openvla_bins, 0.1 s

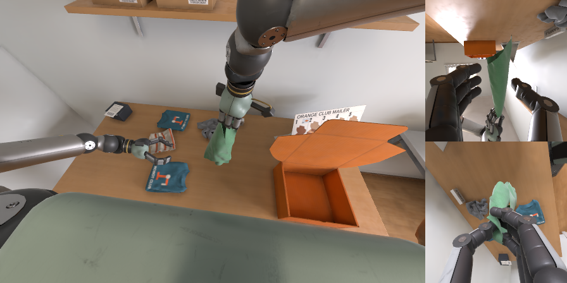R 62 -67 460, 0 38 93, -47 82 -33, 0, tips 0 -4 144, 23 -1 145, 0 10 149, -23 -1 145. L -203 47 648, 94 17 30, 2 -90 43, 49, tips 0 34 145, 23 -33 147, 0 -33 147, -23 -33 147. Base. Head 7 57. Camera 1631, 0 -54 -84

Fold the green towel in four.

128 127 128 128 132 139 0 128 128 128 128 128 128 128 128 128 128 128 128 129 128 127 128 126 125 100 128 128 128 128 128 128 128 128 128 128 128 128 128 128 128 128 128
